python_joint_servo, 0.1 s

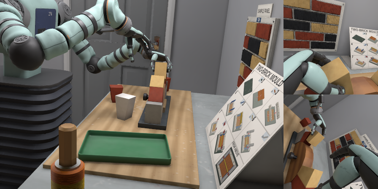R joints 51 56 -26 115 90 -76 17, 511 -151 1114, 33 7 -94, 52 82 24, 74, tips 12 -5 104, 17 83 105, 3 82 105. L joints 34 13 -8 99 56 -70 67, 578 59 1032, 15 -80 -58, -99 -13 -9, 45, tips 12 -9 104, 18 -66 105, 4 -66 105. Torso joints 304. Base. Camera 649 -1187 1268, -11 95 -27, 99 14 6
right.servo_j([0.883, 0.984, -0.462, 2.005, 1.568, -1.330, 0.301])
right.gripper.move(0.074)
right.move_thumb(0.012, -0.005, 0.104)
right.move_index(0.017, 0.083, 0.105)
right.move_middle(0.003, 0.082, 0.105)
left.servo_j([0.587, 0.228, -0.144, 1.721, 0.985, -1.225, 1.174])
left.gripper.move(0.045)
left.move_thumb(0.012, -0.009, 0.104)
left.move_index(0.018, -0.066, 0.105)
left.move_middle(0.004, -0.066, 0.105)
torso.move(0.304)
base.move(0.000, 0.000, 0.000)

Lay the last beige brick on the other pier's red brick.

right.servo_j([0.869, 0.969, -0.467, 2.016, 1.573, -1.314, 0.266])
right.move_thumb(0.012, -0.005, 0.105)
left.servo_j([0.580, 0.225, -0.142, 1.701, 0.999, -1.200, 1.154])
left.gripper.move(0.029)
left.move_thumb(0.015, -0.036, 0.099)
left.move_index(0.018, -0.051, 0.102)
left.move_middle(0.004, -0.058, 0.103)
